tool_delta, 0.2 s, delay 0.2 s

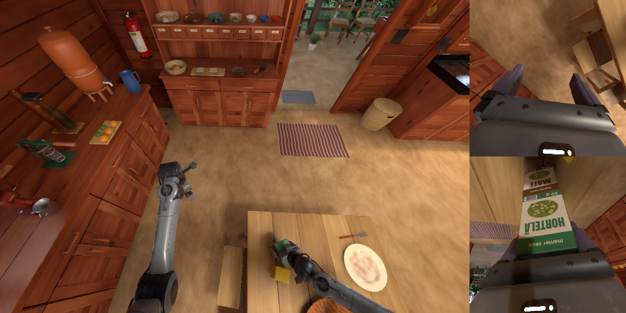R 243 947 60, -17 89 42, -93 0 -37, 78. L -235 737 290, 4 100 4, 63 0 -78, 94. Base. Camera 1132, 0 83 55, 100 0 0

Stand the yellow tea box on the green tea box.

R500500500500500500516 L500500500 B500500500
